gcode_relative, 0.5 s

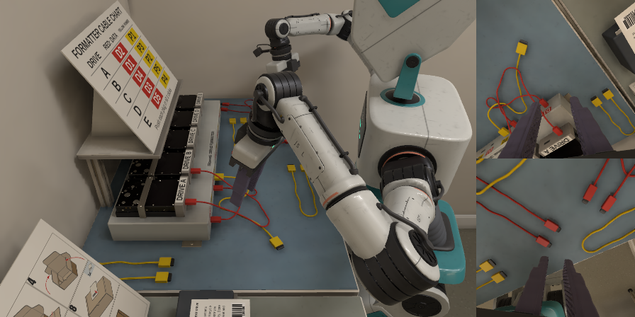R 371 -240 124, -24 9 -97, -36 -93 0, 23. L 376 320 211, 25 -8 -96, 26 97 -1, 44. Base. Camera 217 867 722, 24 -77 -60, -96 -29 -1

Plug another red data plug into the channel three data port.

T1 G91 G1 X-3.9 Y25.3 Z-25.5 A-0.1 B0.0 C41.4 S22.7
T2 G91 G1 X-0.1 Y0.8 Z0.0 A0.1 B0.1 C-0.2 S43.8
